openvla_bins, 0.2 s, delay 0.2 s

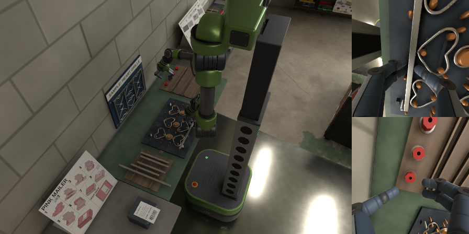R -79 -287 1999, 10 64 76, 99 -4 -10, 42, tips 0 -30 129, 12 29 131, -12 29 131. L 109 47 1765, 10 70 71, -90 -23 36, 16, tips 0 17 144, 12 -16 147, -12 -16 147. Base. Camera 2211, -4 -65 -76

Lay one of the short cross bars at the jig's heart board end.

128 128 128 128 128 128 85 128 128 128 128 128 128 128 128 128 121 126 114 128 121 120 45 128 127 128 128 128 128 128 128 128 128 128 128
